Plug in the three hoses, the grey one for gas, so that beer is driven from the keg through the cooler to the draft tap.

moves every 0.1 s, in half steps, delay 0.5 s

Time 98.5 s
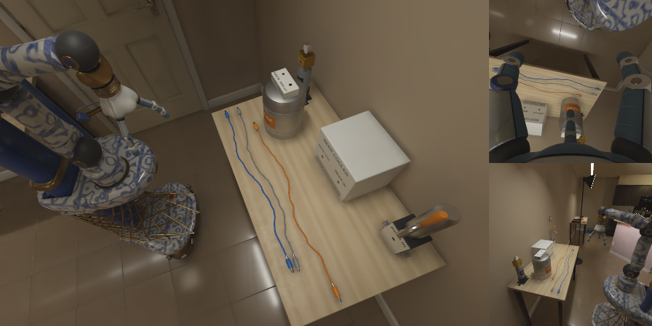C560 R407631355499600500495500600142t500418647i571541647m429541647e329589367

hold
R500494500
R500482500e500482500
R500466500e500464500
R500452500e500456500
R500446500e503458500
R500452500e503460500
R500460500e500460500
R500462500e500460500
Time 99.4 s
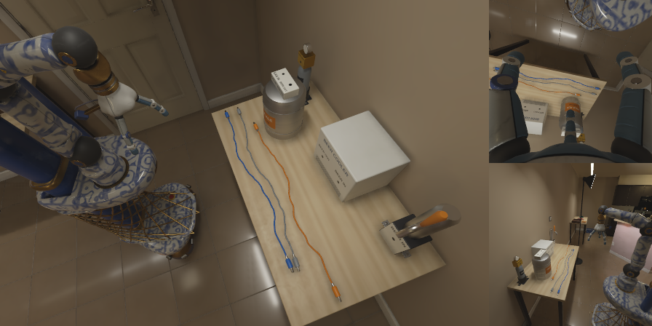C560 R407627355499600500495500600142t500418647i571541647m429541647e329585367

R500462500e500460500
R500470500e497460500
Re497472500
hold
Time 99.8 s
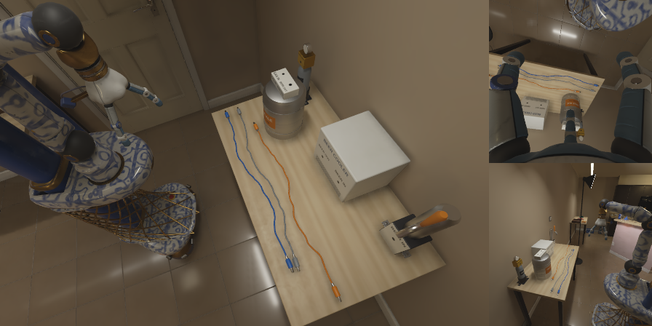C560 R407616355499600500495500600142t500418647i571541647m429541647e330576367

hold
hold
hold
hold
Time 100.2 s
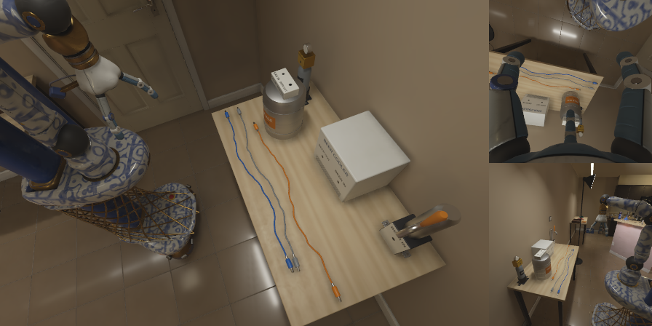C560 R407611355499600500495500600142t500418647i571541647m429541647e329568367

B504498502
B510493506
B517488511
B523483515
B530480519
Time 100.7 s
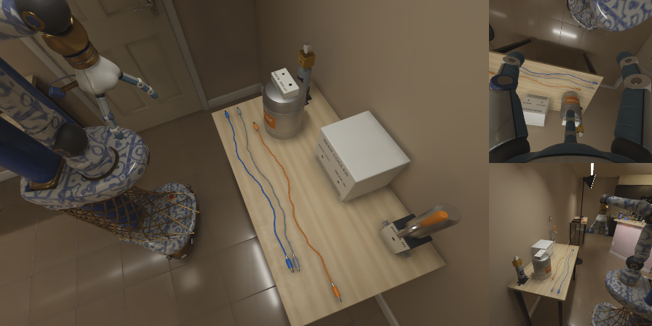C560 R407611355499600500495500600142t500418647i571541647m429541647e329568367

B535476522
B540473525
B544471527
B546470528
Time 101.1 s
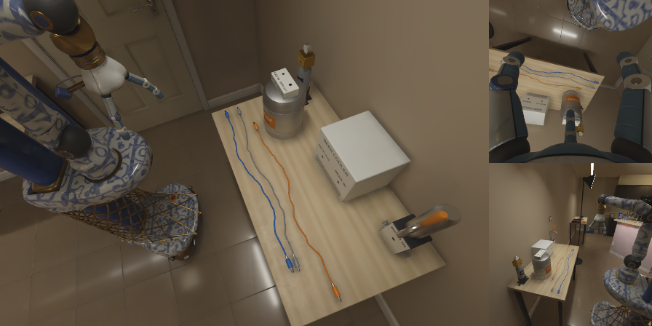C560 R416611354499600500492500600142t500418647i571541647m429541647e336568363

B548468529
B548468530
B547469529
B545470528
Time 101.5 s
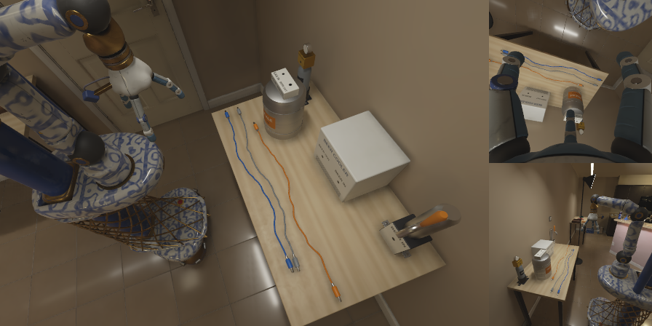C560 R432611351499600500485500599142t500418647i571541647m429541647e354568355

B542472526
B538474523
B534477521
B528481517
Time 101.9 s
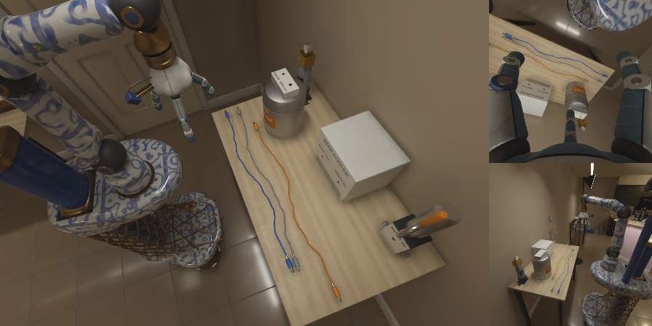C560 R455611349499600500477500597142t500418647i571541647m429541647e376568346

B521486513
B514490509
B507495505
hold
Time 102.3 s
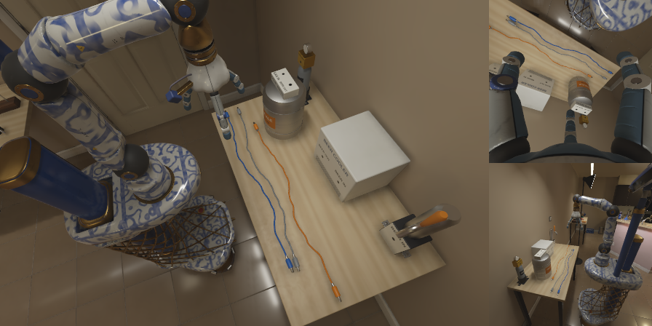C560 R473611349499600500470500595142t500418647i571541647m429541647e395568340

hold
hold
R501500499
hold
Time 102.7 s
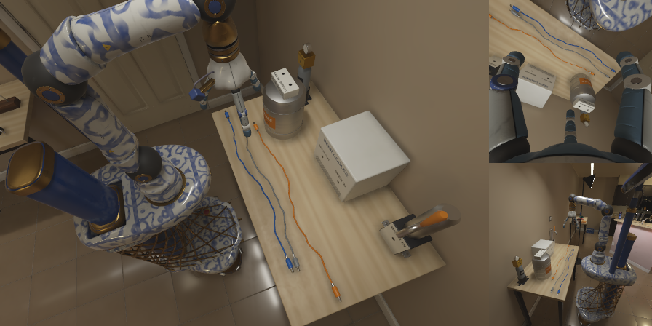C560 R481611349499600500467500594142t500418647i571541647m429541647e403568338

hold
R490502522504502502500t500503500i497499500m503498500
R482508546511504504500t500509500i493496500m507496500
R472526571519508507500t500512500i490494500m510494500
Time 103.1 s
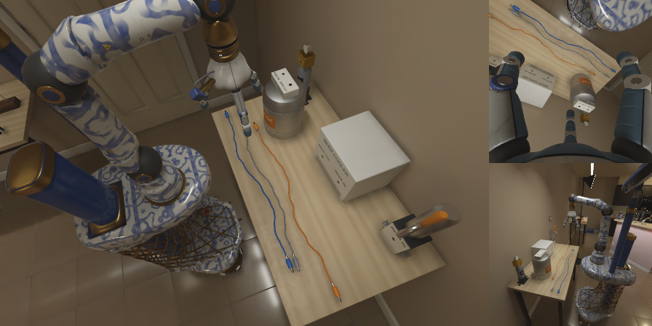C560 R480611350499600500467500594142t500418647i571541647m429541647e402568338

R466546589525514513500t500510500i491494500m509495500
R467566596528526523500t500508500i491495500m509495500
R473582593530536534500t500506500i491495500m509495500
R482592585528548544500t500505500i491495500m509495500
R486596581527556551500t500506500i491495500m509495500
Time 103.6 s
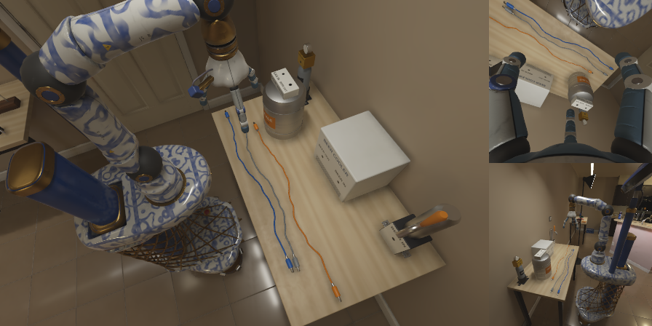C560 R477614359497600507470492595131t500426647i564537647m436537647e401568338

R491594572522562555500t500507500i491495500m509495500
R493590562518564556500t500507500i491494500m509494500
R495584555512564556500t500508500i490494500m510494500
R495580552508564557500t500508500i490494500m510494500
